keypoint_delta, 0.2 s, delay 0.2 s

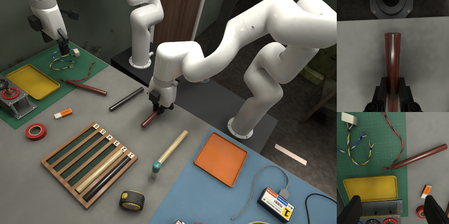R -336 516 671, 0 100 0, 78 0 -62, 89. L 57 660 540, 0 100 0, 81 0 -58, 19. Camera 705, 11 78 62, 99 -14 0

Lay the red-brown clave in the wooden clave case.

R500500500 L454458449494499506510500495
